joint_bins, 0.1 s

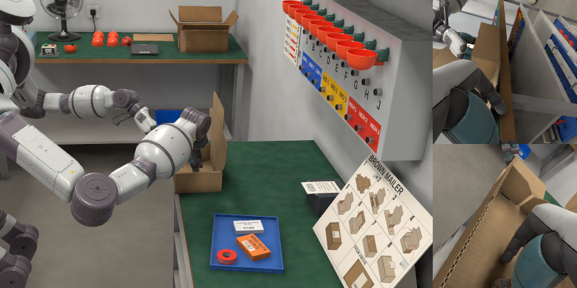R joints 87 34 -56 97 73 -76 -41, 756 -64 28, 17 -14 -97, 5 99 -14, 16, tips 21 32 153, 23 83 155, 8 54 93. L joints 30 49 -7 120 72 -43 -73, 663 262 -2, 70 -6 -71, -13 97 -21, 29, tips 21 -23 153, 22 -92 154, 9 -54 93. Torso joints 383. Base. Camera 542 -1820 952, 14 90 -41, 99 -14 4

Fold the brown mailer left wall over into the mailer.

128 128 128 128 128 128 128 42 128 128 128 128 129 128 128 128 128 133 128 130 127 141 125 131 65 128 128 128 128 128 128 128 128 128 128 128 128 128
